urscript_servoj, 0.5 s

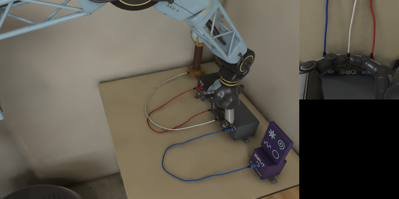R joints 31 69 26 75 -34 45 -71, 819 -211 39, -2 3 -100, 23 97 2, 3, tips 0 -16 157, 30 127 155, 0 10 160, -30 126 155. Torso joints 626. Base. Camera 258 -677 757, 37 65 -67, 86 -50 -1
servoj([0.5433, 1.2106, 0.4515, 1.3138, -0.5943, 0.7777, -1.2473])
rq_move(250)
set_thumb([0.000, -0.016, 0.157])
set_index([0.030, 0.127, 0.155])
set_middle([0.000, 0.010, 0.160])
set_ring([-0.030, 0.126, 0.155])
set_torso([0.626])
set_base([0.000, 0.000, 0.0000])

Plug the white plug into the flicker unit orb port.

servoj([0.5434, 1.2079, 0.4512, 1.3186, -0.5937, 0.7774, -1.2458])
rq_move(236)
set_thumb([0.000, -0.022, 0.157])
set_index([0.030, 0.127, 0.154])
set_middle([0.000, 0.016, 0.160])
set_base([0.000, 0.000, 0.0001])
